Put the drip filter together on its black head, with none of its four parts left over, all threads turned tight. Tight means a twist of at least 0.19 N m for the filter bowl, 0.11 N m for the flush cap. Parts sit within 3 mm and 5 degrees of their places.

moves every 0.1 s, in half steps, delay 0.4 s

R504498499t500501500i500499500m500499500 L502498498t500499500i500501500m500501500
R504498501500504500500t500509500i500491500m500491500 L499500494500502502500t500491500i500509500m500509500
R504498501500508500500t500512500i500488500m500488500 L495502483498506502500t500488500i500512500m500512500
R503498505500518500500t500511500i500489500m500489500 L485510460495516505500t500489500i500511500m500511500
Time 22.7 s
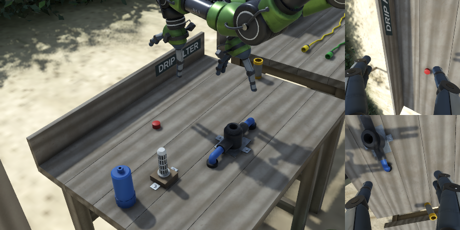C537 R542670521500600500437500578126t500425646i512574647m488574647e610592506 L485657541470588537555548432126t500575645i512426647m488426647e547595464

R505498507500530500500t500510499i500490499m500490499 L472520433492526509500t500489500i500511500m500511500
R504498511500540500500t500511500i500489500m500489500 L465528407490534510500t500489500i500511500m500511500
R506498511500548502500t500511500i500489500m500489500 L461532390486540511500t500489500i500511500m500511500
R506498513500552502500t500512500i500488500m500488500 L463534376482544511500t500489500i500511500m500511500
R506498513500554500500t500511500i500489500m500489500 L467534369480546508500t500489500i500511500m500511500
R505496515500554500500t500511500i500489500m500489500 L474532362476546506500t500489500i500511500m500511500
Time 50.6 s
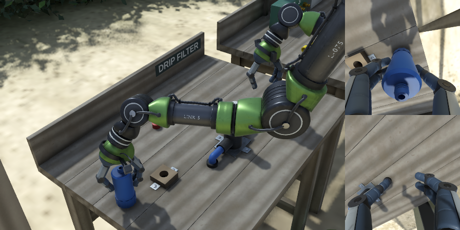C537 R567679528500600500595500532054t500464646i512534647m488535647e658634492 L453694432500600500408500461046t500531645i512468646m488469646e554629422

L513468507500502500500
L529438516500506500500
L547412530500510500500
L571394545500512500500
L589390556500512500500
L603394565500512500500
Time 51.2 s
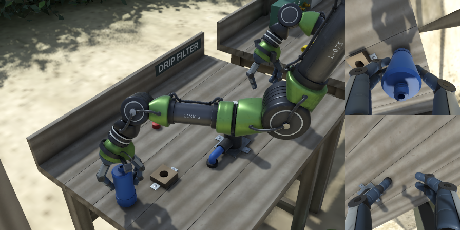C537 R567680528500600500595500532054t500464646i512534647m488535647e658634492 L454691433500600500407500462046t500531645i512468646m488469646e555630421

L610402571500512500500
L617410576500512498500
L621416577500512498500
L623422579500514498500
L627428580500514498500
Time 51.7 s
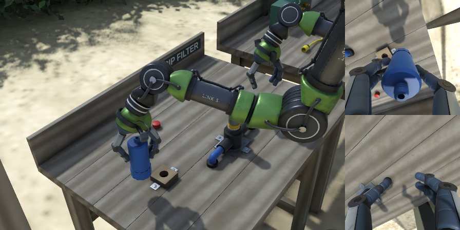C537 R567679528500600500595500532054t500464646i512534647m488535647e658634492 L470671443499600500405499469046t500531645i512468646m488469646e567633421

L628434583500514498500
L630440583500512498500
L632446585502512498500
L632452587502512498500
L633458588500512498500
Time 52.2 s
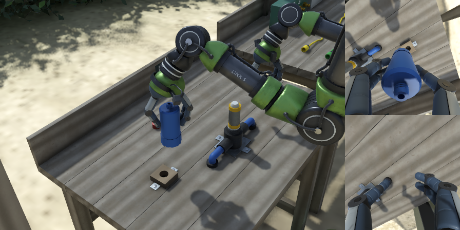C537 R567679528500600500595500532054t500464646i512534647m488535647e658634492 L492657458499600500403499478046t500531645i512468646m488469646e578635420

L633464588500514498500
L634474586500514498500
L626482582500512498500
L605490568500510498500
L578494550
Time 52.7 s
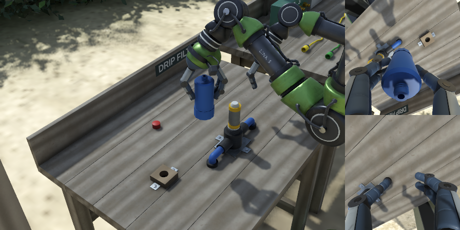C537 R567679528500600500595500532054t500464646i512534647m488535647e658634492 L517648474499600500401499486046t500531645i512468646m488469646e582635419

L547496530
hold
hold
hold
hold
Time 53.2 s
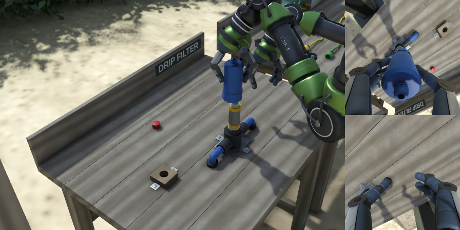C537 R567679529500600500595500532054t500464646i512534647m488535647e658634492 L535646487500600500400500492046t500531645i512468646m488469646e583635421

L500506500
L500516500
L500528500498500500500
L500540498
L500550498498500502500
L500560498
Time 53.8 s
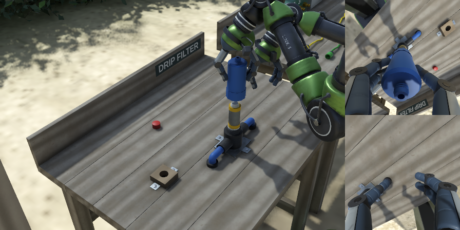C537 R567679529500600500595500532054t500464646i512534647m488535647e658634492 L536647488500600500400500492046t500531645i512468646m488469646e583635421

L500572498
L500582498
L502588498
L502588498
L502576498
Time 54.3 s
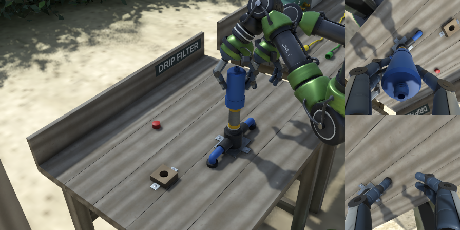C537 R567679529500600500595500532054t500464646i512534647m488535647e658634492 L536656488500600499400500492046t500531645i512468646m488469646e585635417

L502556498
L502532498
L502516498
hold
hold
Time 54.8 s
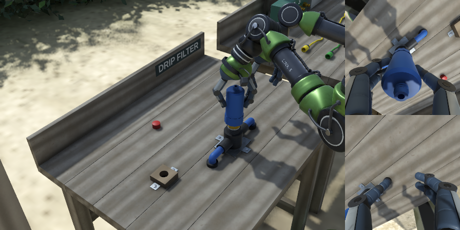C537 R567679529500600500595500532054t500464646i512534647m488535647e658634492 L536672488500600499400500492046t500531645i512468646m488469646e587636413

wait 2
L500500500
L500504500
L500508500
L500512500
L502514498
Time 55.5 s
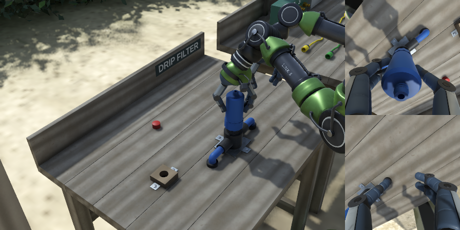C537 R567679529500600500595500532054t500464646i512534647m488535647e658634492 L536674487500600499400500492046t500531645i512468646m488469646e588635412

L502514498
L502512498
hold
hold
hold
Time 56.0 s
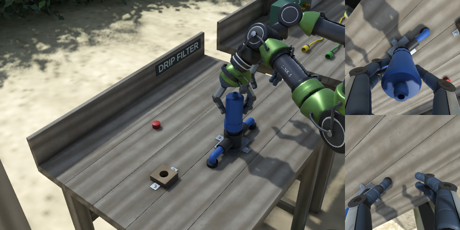C537 R567679529500600500595500532054t500464646i512534647m488535647e658634492 L536677488500600499400500492046t500531645i512468646m488469646e588635412

L502502500500512500500
L502502500500528500500
L502500500500560498500
L502500498500588498500
L502500498500610498500m500512498
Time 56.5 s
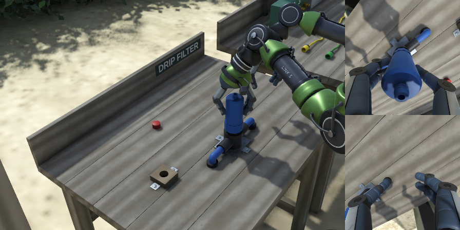C537 R567679528500600500595500532054t500464646i512534647m488535647e658634492 L536677488500600499400500493046t500531645i512468646m488469646e588635412

L502500498500618500500t500488498i500511498m500509499
L502500498500602500500t500496499i500504499m500503499
L502500498502574500500t500501500i500499500m500499500
L502500498502534500500t500502500i500498500m500498500
L502500498504496501500t500503500i500497500m500497500
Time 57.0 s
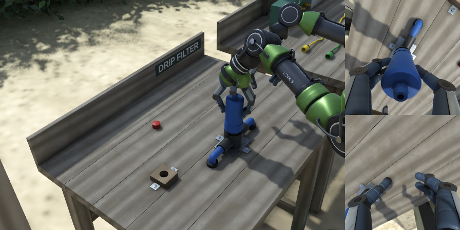C537 R567680529500600500595500532054t500464646i512534647m488535647e658634492 L536677488501600498410502544046t500531645i512468646m488469646e591635406

L500500498502442500500i500497500m500497500
L500500498502398502500t500502500
L500498498500364502500
L500496500499348504500m500499500
L500496500499340504500
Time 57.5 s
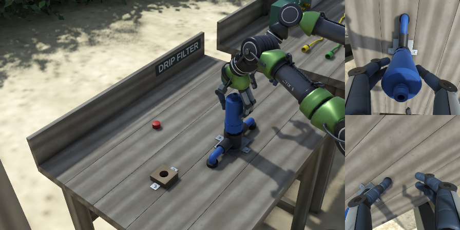C537 R567679529500600500595500532054t500464646i512534647m488535647e658634492 L536677487501600499422501562052t500535645i512465646m488466646e593635404

L500496500501344504500t500501501i500504500m500504500
L500496500501374504500i500510500m500505500
L500496498502412502500i500505500
R502498498 L502498498500460502500i500505500m500505500
L500498498500502500500t500497500i500501500m500501500
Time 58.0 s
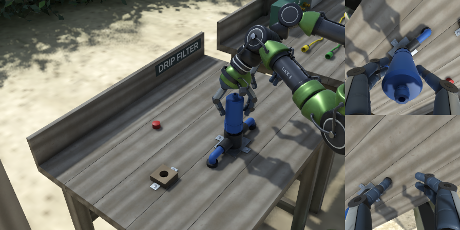C537 R567679529500600500595500532054t500464646i512534647m488535647e658634492 L536677487501600500403501474055t500536645i512465646m488465646e587636414

L500500500500558500500t500492499i500505499m500505499
L500500500500604500500t500486497i500510498m500509498
L500500500500638500500t500484496i500513497m500512497
L500498500500652500500i500513497
L502498500500658500500t500484496i500515496m500514497
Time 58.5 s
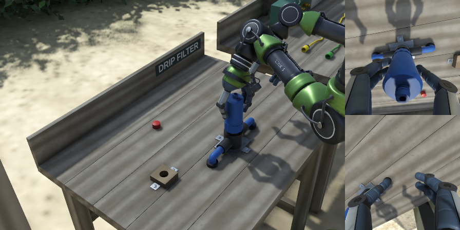C537 R567679529500600500595500532054t500464646i512534647m488535647e658634492 L536677487500600500412500453048t500534645i512469647m488469646e585635418

L502498500502654502500t500488498i500512498m500510499
L500498500504626503500t500496500i500504500m500503500
L500498500505588503500t500501500i500499500m500499500
L500498500504540503500t500502500i500498500m500498500
L500498500502496500500t500503500i500497500m500497500
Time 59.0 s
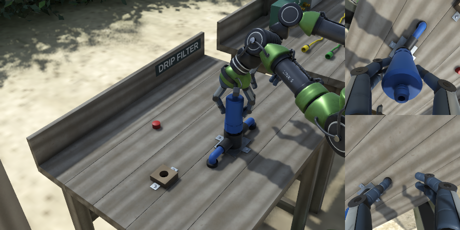C537 R567679529500600500595500532054t500464646i512534647m488535647e658634492 L536677487501600498408502538046t500533645i512470646m488470646e591635406

L500500500500444500500t500503500i500497500m500497500
L500500498500398500500t500502500m500497500
L502498498500364500500i500497500m500497500
L500496500502348502500
L500496500501340504500
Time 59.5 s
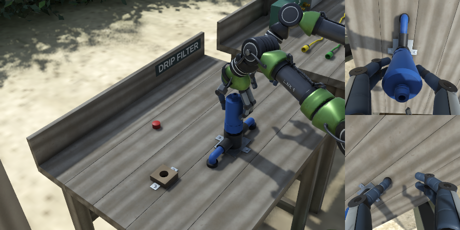C537 R567679529500600500595500532054t500464646i512534647m488535647e658634492 L536677487500600499422501562052t500536645i512466647m488467647e593635403

L500496500499344504500t500496500i500505500m500504500
L500496500499372504500t500495500m500505500
L500496500500410502500i500505500m500505500
L500498498498448502500t500501500i500505500m500505500
Lt500499500i500501500m500501500
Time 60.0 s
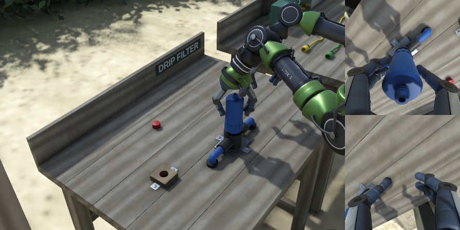C537 R567679529500600500595500532054t500464646i512534647m488535647e658634492 L536677487501600501403501474055t500536645i512465647m488465647e587636414

Lt500493499i500506499m500505499
Lt500486497i500510497m500509498
Lt500483496i500514497m500513497
Li500513497
Lt500484496i500514497m500514497
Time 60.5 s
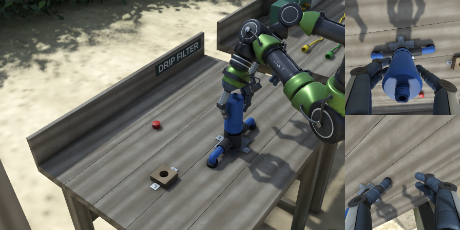C537 R567679529500600500595500532054t500464646i512534647m488535647e658634492 L536677487500600500422499438049t500534645i512468647m488468647e584635420

hold
L502498500502506500500
L502498500502518500500
L502498500500546500500
L502498500500588500500
L502500500500624500500
L502500500500646500500
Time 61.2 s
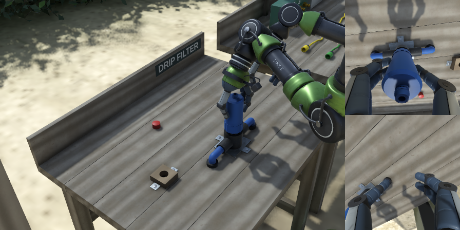C537 R567679529500600500595500532054t500464646i512534647m488535647e658634492 L536677487500600500420500440046t500532645i512469647m488469646e584635420

L502500500500656500500
L502500500502658500500
L502498500504642503500t500492499i500507499m500506499
L502498500504608503500t500499500i500499500m500499500
Lt500501500i500498500m500498500
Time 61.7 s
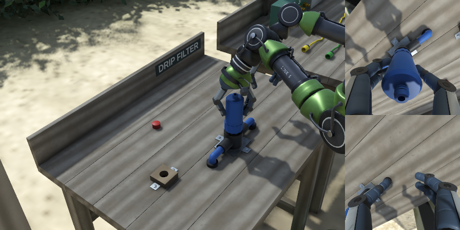C537 R567679528500600500595500532054t500464646i512534647m488535647e658634492 L536677487501600499400501508046t500532645i512469647m488469646e589635409

L500498500502518500500t500502500i500497500m500497500
L500500500502470500500t500504500i500497500m500497500
L500500498500418500500m500497500
L502500498500378500500t500502500
L502498498500354500500i500498500m500498500
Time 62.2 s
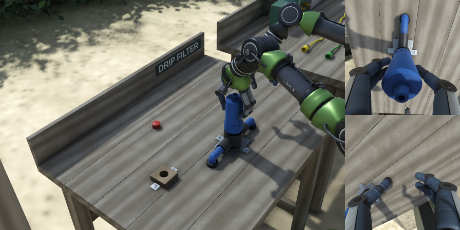C537 R567679529500600500595500532054t500464646i512534647m488535647e658634492 L536677488500600500427500568050t500534645i512467647m488467647e594635403

L500496500500344502500
L500496500499340504500
L500496500499358504500t500495501i500505500m500505500
L500496500499390504500m500507500
Lt500495500i500505500m500505500
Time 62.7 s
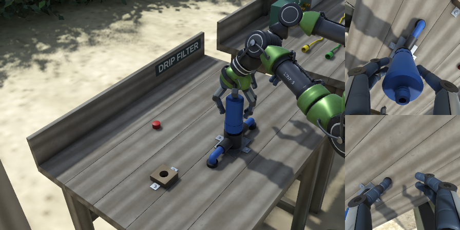C537 R567679529500600500595500532054t500464646i512534647m488535647e658634492 L536677487502600500400502505056t500537645i512464647m488464647e589635409

L500498498500480500500t500501500i500505500m500505500
L500498498500530500500t500496499i500503499m500502500
L500498498500582500500t500489497i500508498m500507498
L502500498500622500500t500482495i500512497m500511497
L502500498500646500500t500483496i500513497m500513497
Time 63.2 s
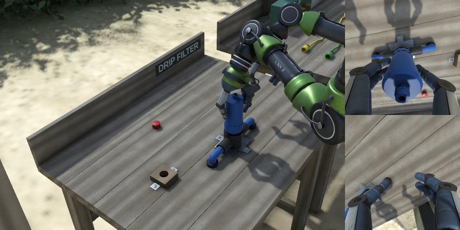C537 R567679529500600500595500532054t500464646i512534647m488535647e658634492 L536677487500600500419500442049t500534646i512468647m488468647e584635419

L502498498500656500500t500483496i500514497
L502498498502660502500
L502498500502642502500t500492499i500507499m500506499
L502498500504610503500t500499500i500499500m500499500
L500498500504564503500t500501500i500498500m500498500
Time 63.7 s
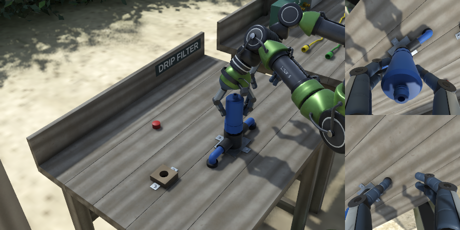C537 R567679529500600500595500532054t500464646i512534647m488535647e658634492 L536677487502600500400502508046t500532645i512469646m488470646e589635409

L500498500504520503500t500502500i500497500m500497500
L500498498502470500500t500503500i500497500m500496500
L500498498500420500500m500497500
L502498498500380500500i500498500
L500498500500354502500t500501500
